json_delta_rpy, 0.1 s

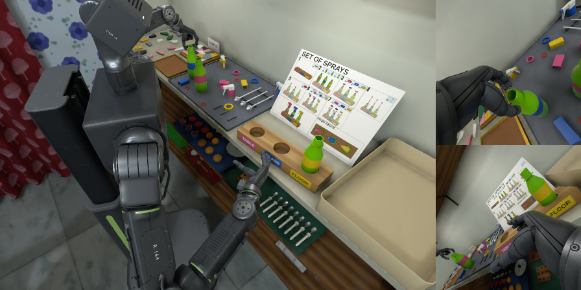R 375 -71 937, -15 99 0, 99 15 0, 81, tips 13 -10 103, 18 89 104, 3 90 105, -11 90 102, -24 88 86. L 286 678 1005, 0 0 -100, -94 -34 0, 43, tips 12 -10 105, 20 -66 105, 6 -66 105, -8 -34 55, -18 -33 50. Base. Camera 181 -604 1569, 12 69 -71, 98 -21 -4

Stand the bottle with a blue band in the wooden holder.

{"left": {"position": {"x": 0.1, "y": -0.2, "z": -2.4}, "grip": 0.44, "thumb": {"thumb_x": 0.0, "thumb_y": -0.9, "thumb_z": 0.0}, "index": {"index_x": 0.0, "index_y": 1.6, "index_z": 0.0}, "middle": {"middle_x": 0.0, "middle_y": 1.6, "middle_z": 0.0}}}
